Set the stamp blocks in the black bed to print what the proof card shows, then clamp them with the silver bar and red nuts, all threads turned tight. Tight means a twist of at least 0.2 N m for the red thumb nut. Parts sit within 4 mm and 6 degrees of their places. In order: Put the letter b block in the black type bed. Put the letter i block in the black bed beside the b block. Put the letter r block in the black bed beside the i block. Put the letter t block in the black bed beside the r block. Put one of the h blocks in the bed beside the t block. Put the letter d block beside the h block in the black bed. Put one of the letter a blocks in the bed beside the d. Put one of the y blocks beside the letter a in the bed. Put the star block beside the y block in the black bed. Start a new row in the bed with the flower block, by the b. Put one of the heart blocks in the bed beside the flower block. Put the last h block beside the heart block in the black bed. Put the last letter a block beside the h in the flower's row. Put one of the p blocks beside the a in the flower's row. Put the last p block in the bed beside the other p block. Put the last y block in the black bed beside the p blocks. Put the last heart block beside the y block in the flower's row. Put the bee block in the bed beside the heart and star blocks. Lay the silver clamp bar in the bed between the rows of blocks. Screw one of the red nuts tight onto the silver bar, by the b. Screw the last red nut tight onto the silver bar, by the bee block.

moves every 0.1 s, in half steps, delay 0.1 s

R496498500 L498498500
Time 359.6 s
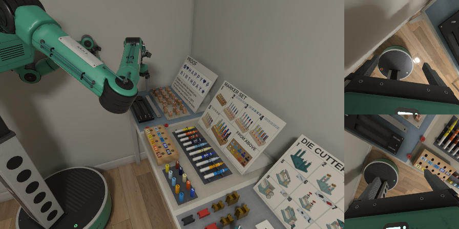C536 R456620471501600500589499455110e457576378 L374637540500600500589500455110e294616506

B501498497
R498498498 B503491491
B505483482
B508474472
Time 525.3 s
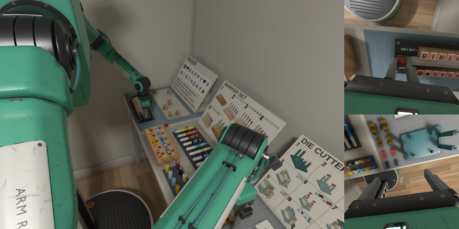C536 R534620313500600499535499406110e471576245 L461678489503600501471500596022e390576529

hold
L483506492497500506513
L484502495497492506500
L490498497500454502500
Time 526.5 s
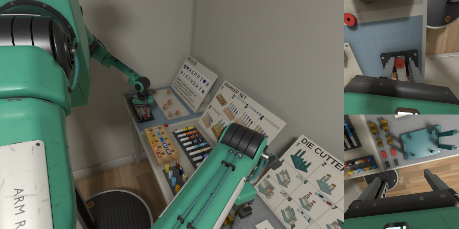C536 R534620313500600499535499406110e471576245 L459678488500600500402500478035e382584523

L500500500500392500500
L498500500502392502500
L498498500502392502500
L498500500502392500500
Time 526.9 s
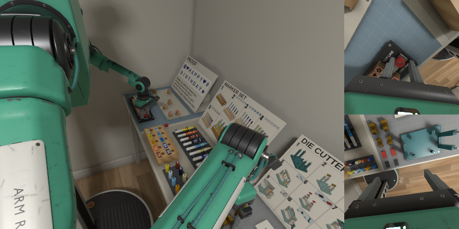C536 R534620313500600499535499406110e471576245 L459678488500600500460500408035e375592515

L498500500502392500500
L500500500502392500500
L500498498502392500500
L500498498502392500500
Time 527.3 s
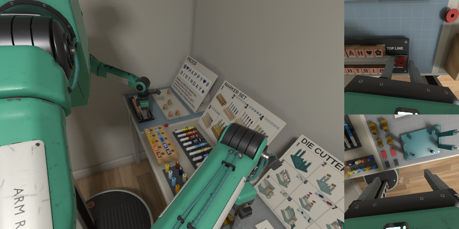C536 R534620313500600499535499406110e471576245 L459678488500600500532500405035e371598507

L500500500500390500500
L498500500500390500500
L498500500502392500500
L500498500502392500500
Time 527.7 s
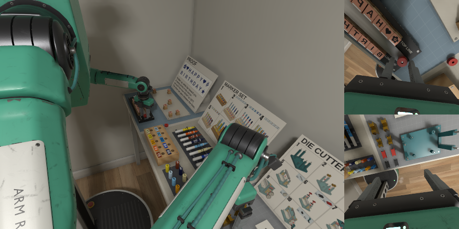C536 R534620313500600499535499406110e471576245 L459679488500600499596500471035e367610488

L502498500502392500500
L500498500502392500500
L500500500502392500500
L500500502502392500500
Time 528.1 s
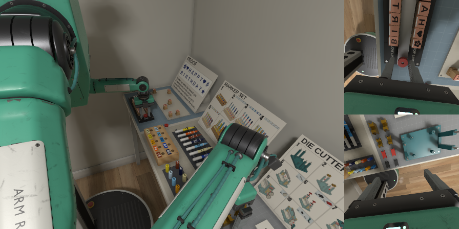C536 R534620313500600499535499406110e471576245 L459678488500600499591501542035e367617472

L502498502502392500500
L502498502502392500500e539522401
L502498502502392498500
L500498502502392498500e553510404
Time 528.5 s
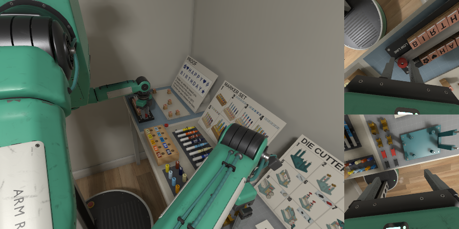C536 R534620313500600499535499406110e471576245 L458679488500600499519501598035e377624443

L500498502500400500500
L502498502500438500500
L502498502502480500465
L500498504502498500500
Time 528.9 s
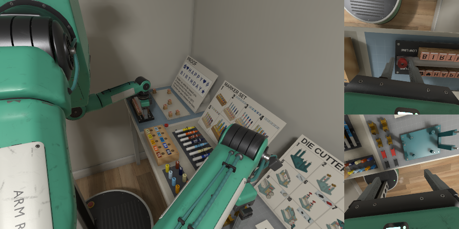C536 R534620312500600499535499406110e471576245 L458679487500600499471501596030e385624431

hold
hold
L500500500500510500500
L500500500500548500500e491500515
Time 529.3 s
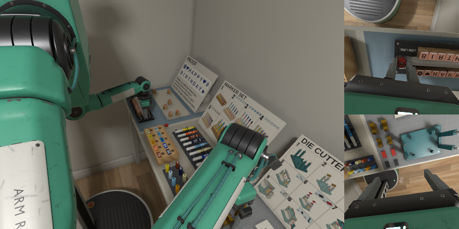C536 R534620313500600499535499406110e471576245 L458679488500600500472500596022e385624431

L500500498500590500500
L500500498500608500500
L498500498498612500500e445490597
L498500496498612500500
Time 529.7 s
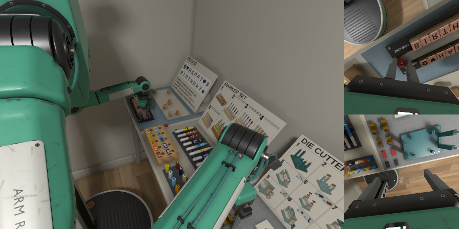C536 R534620313500600499535499406110e471576245 L458679488499600500537500593022e378624441

L498500496498610500500e459480603
L497500494498610500500
L497502494498610500500
L497502494498610500500e485464603
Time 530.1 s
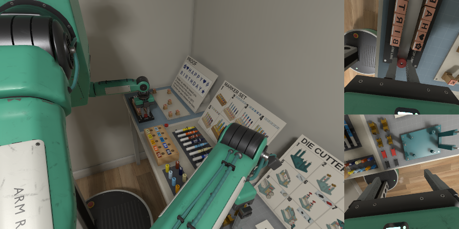C536 R534620313500600499535499406110e471576245 L459678489500600501597500523022e368618469

L495502493498610500500
L495502493498610502500
L495502493498610502500
L493502493498610502500
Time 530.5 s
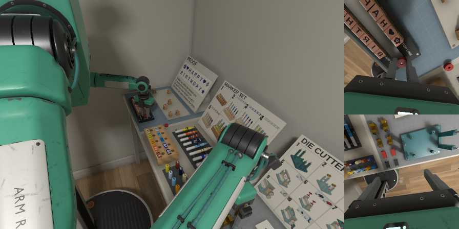C536 R534620313500600499535499406110e471576245 L459678489500600501587500451022e367611486

L493502493498612502500
L493504493498612502500
L493504493500610502500
L493504493498610502500
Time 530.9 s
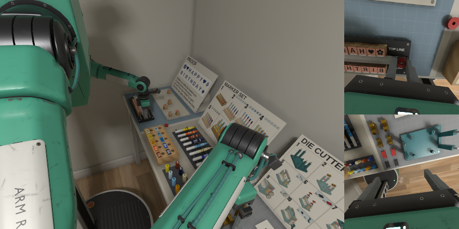C536 R534620313500600499535499406110e471576245 L460678489501600501520501402022e370601503

L491504493498612502500
L491504493498610502500
L491504493498610502500
L491504493498610502500
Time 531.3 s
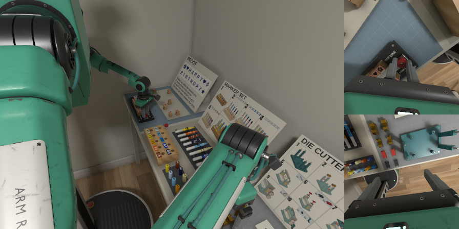C536 R534620313500600499535499406110e471576245 L460678489501600501440501420022e375592515

L491504493498610502500
L490504495498610502500
L490504495498610502500
L490504495498610502500
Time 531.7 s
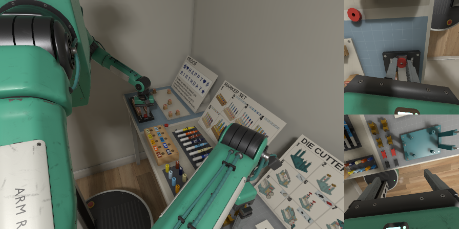C536 R534620313500600499535499406110e471576245 L461678489501600500400501492022e381585522

L490504495498612502500
L490504495498612502500
L488504495498610502500
L488504495498610502500
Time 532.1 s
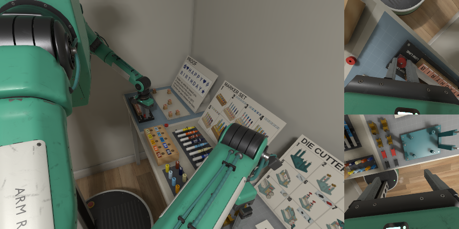C536 R534620313500600499535499406110e471576245 L461678489501600500428501570022e386580526

L488504495498612502500
L488504495498610502500e529480515
L486504495498600502500
L486504495498564502500
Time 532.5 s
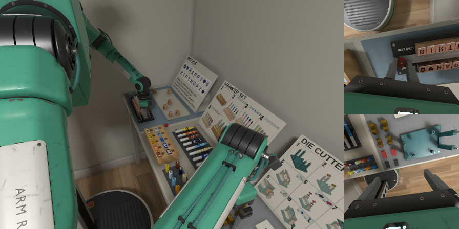C536 R534620313500600499535499406110e471576245 L461678489501600500504500600022e391575530

L486504495500524504500
hold
hold
L490502497498500504513
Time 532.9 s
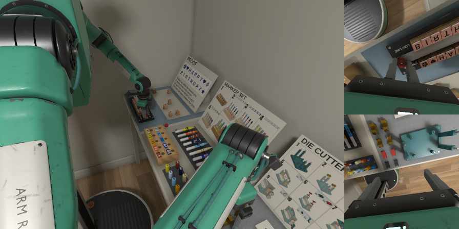C536 R534620313500600499535499406110e471576245 L461678489501600500523499597022e393574531

L494502499498492504500
L500500500500452502500
L504498498502412500500
L504500498502394500500
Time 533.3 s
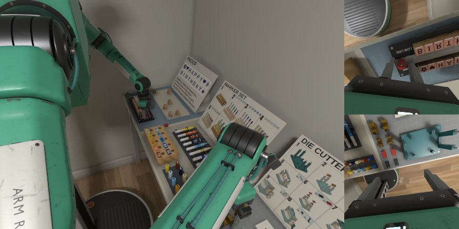C536 R533620313500600499535499406110e471576245 L460678489500600500498500600035e392574530

L502498500502392500500
L500498500502392500500
L500500500502390500500
L498500500502392500500
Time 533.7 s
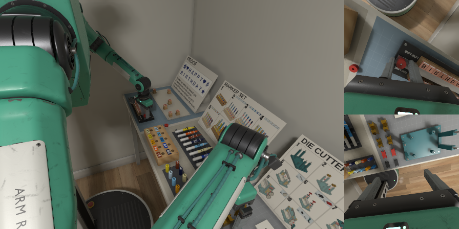C536 R534620313500600499535499406110e471576245 L460678489500600500418500558035e387580527

L498500500500392500500
L498498500500392500500
L498498500502392500500
L498500498502392500500
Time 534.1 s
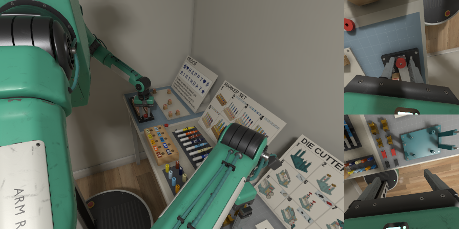C536 R534620313500600499535499406110e471576245 L460678489500600500402500478035e382584523

L498500498502390500500
L498500500502390502500
L498500500500392500500e475534464
L498500500502392500500
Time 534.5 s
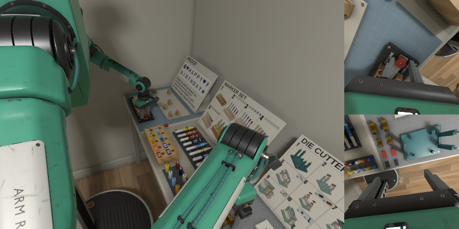C536 R534620313500600499535499406110e471576245 L460679489500600500442500418035e379589519

L498500498502392500500
L500500498502392500500
L498498500500392500500
L498498500500392500500
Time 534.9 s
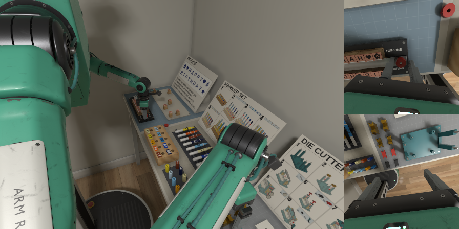C536 R534620313500600499535499406110e471576245 L460679488500600500532500405035e371599506

L500500500502392500500
L500500498502392500500
L498500498502392500500
L498498500500390500500
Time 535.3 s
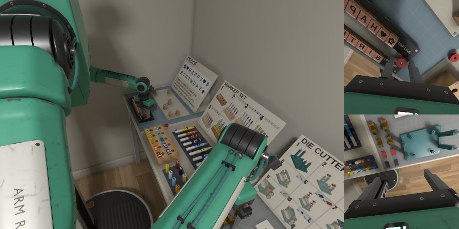C536 R534620313500600499535499406110e471576245 L459679488500600500592500460035e367608491

L500498500500392500500
L500500500502392500500
L500500500502392500500
L500498500502392500500
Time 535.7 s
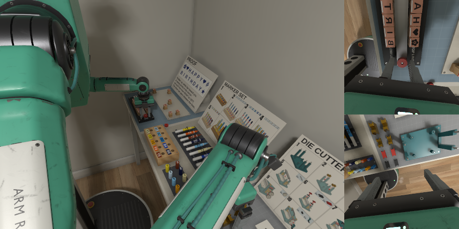C536 R534620313500600499535499406110e471576245 L459679488500600500595501532035e367615476

L500498500502392500500e525530402
L500500502502392500500
L500500502500400500500
L500498500500438500500e525510446
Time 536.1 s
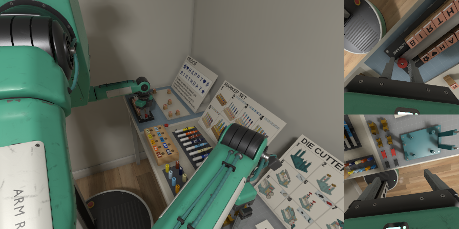C536 R534620313500600499535499406110e471576245 L459679488500600499540501592035e372622454

L500498500502480500465
hold
hold
hold
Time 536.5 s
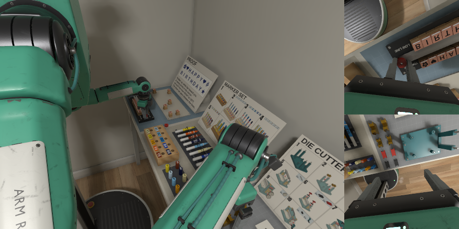C536 R534620313500600499535499406110e471576245 L459679488500600500523500597022e375623447

L498500498500508500500
L498500498500548500500
L498500496498590500500
L498500496498608500500e467476601
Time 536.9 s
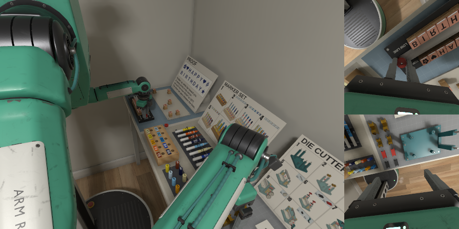C536 R534620313500600499535499406110e471576245 L459679488500600500546500589022e374623450

L496500496498610500500
L496500496498610500500
L496500496498610500500e489464601
L496500496500610502500
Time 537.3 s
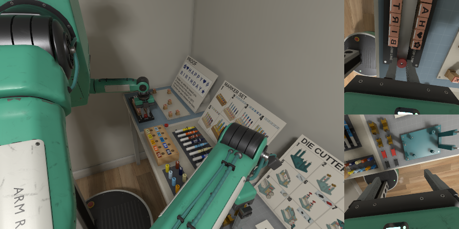C536 R534620313500600499535499406110e471576245 L459679489500600500599500515022e367614478

L496500496500610502500
L496500496498608500500
L496502496498610502500
L496502496498610502500
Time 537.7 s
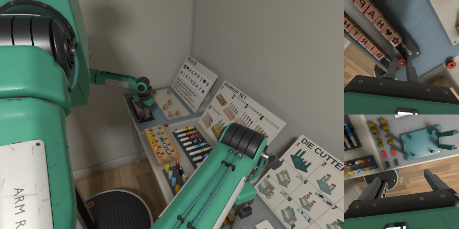C536 R534620313500600499535499406110e471576245 L459679489500600501584500445022e367608492

L496502496498608502500
L496502496498610502500
L496502496498610500500
L496502496498610500500
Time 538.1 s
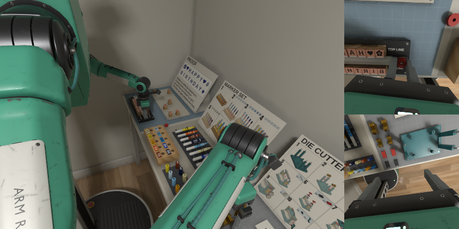C536 R534620313500600499535499406110e471576245 L460679489500600501516501401022e372598507

L496502496498610502500
L496502496498610502500
L496500496498610502500
L496500496496608502500
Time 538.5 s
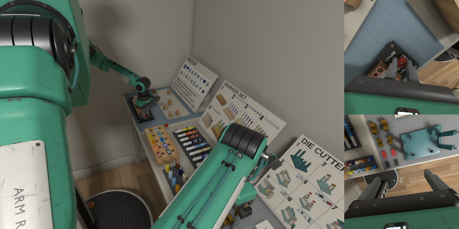C536 R534620313500600499535499406110e471576245 L460679489501600501437501423022e377590517

L496500496496610502500
L496500496498610500500
L496500496498610500500
L496500496498610502500
